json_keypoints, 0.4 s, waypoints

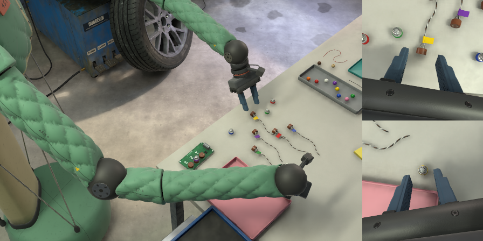R 949 -503 54, 30 40 -86, 80 -60 0, 36. L 919 -138 52, 25 -43 -87, -87 -49 0, 45. Camera 541 -1119 1141, 8 65 -75, 99 -14 -2
{"right": {"points": [913.2, -551.9, 157.4, 927.0, -486.5, 53.9, 971.8, -520.1, 53.8]}, "left": {"points": [889.3, -86.3, 156.1, 890.4, -154.2, 52.0, 946.9, -122.4, 52.0]}}

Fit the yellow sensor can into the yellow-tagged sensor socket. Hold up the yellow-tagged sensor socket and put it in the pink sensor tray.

{"right": {"points": [924.6, -537.9, 128.1, 939.8, -474.6, 24.2, 980.5, -504.4, 24.3]}, "left": {"points": [897.6, -100.5, 124.8, 901.4, -166.8, 20.6, 952.5, -137.6, 20.5]}}
